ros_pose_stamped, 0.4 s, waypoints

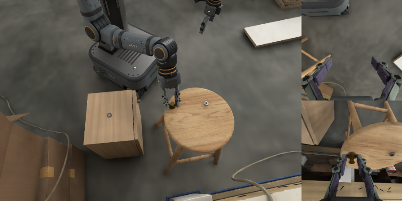R 521 -316 498, 38 -29 -88, 61 79 0, 30. L 423 217 455, 0 0 -100, 0 100 0, 106. Camera 646 -616 1141, -28 36 -89, 82 57 -3
right_pose: {position: {x: 0.5214, y: -0.3162, z: 0.4976}, orientation: {x: 0.314, y: 0.917, z: -0.078, w: 0.231}}
right_gripper: {position: 0.0304}
left_pose: {position: {x: 0.4228, y: 0.2166, z: 0.4545}, orientation: {x: 0.000, y: -1.000, z: -0.001, w: 0.001}}
left_gripper: {position: 0.1060}

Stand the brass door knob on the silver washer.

right_pose: {position: {x: 0.3971, y: -0.3972, z: 0.4771}, orientation: {x: 0.486, y: 0.839, z: -0.122, w: 0.211}}
right_gripper: {position: 0.0258}
left_pose: {position: {x: 0.4229, y: 0.2162, z: 0.4545}, orientation: {x: 0.000, y: -1.000, z: 0.000, w: 0.000}}
